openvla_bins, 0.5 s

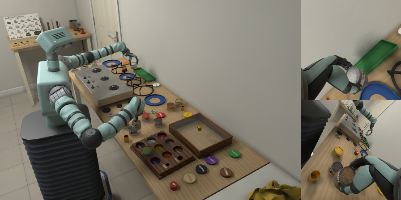R -80 130 1470, 4 86 51, -7 -51 86, 45, tips 13 9 105, 20 67 106, 6 67 105. L -144 -308 2207, 4 86 51, -83 31 -46, 45, tips 13 -11 105, 20 -69 105, 5 -69 105. Base. Camera 969, -4 -86 -51

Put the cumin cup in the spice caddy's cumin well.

128 128 128 128 128 128 96 128 128 128 128 128 128 128 128 128 128 128 128 128 128 128 97 128 128 128 128 128 128 128 128 128 146 3 138
